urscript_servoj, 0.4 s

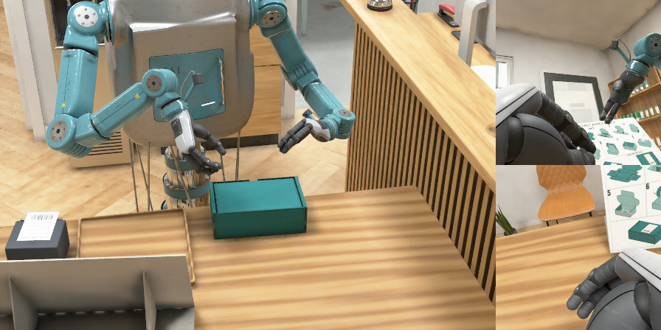R joints 47 20 -48 123 26 -93 115, 474 -3 1021, 14 74 -66, 82 -46 -34, 29, tips 15 23 125, 21 67 125, 4 68 125. L joints -21 25 13 109 131 -61 -72, 334 204 942, 26 -88 -39, -57 19 -80, 0, tips 15 -43 124, 21 -53 125, 4 -51 125. Torso joints 329. Base. Camera 1937 -327 1913, -83 22 -52, 27 96 -1
servoj([0.8239, 0.3490, -0.8358, 2.1519, 0.4457, -1.6263, 2.0097]) # right
rq_move(177) # right
set_thumb([0.015, 0.023, 0.125]) # right
set_index([0.021, 0.067, 0.125]) # right
set_middle([0.004, 0.068, 0.125]) # right
servoj([-0.3600, 0.4284, 0.2304, 1.9061, 2.2843, -1.0601, -1.2622]) # left
rq_move(255) # left
set_thumb([0.015, -0.043, 0.124]) # left
set_index([0.021, -0.053, 0.125]) # left
set_middle([0.004, -0.051, 0.125]) # left
set_torso([0.329])
set_base([0.000, 0.000, 0.0000])

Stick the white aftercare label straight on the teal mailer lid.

servoj([0.8234, 0.3473, -0.8384, 2.1596, 0.4416, -1.6325, 2.0138]) # right
rq_move(193) # right
set_thumb([0.015, 0.029, 0.124]) # right
set_index([0.021, 0.065, 0.125]) # right
set_middle([0.004, 0.066, 0.124]) # right
servoj([-0.3667, 0.4272, 0.2352, 1.9098, 2.2873, -1.0637, -1.2655]) # left
set_thumb([0.015, -0.047, 0.123]) # left
set_index([0.021, -0.050, 0.125]) # left
set_middle([0.004, -0.050, 0.125]) # left
set_base([-0.030, 0.006, -0.0001])
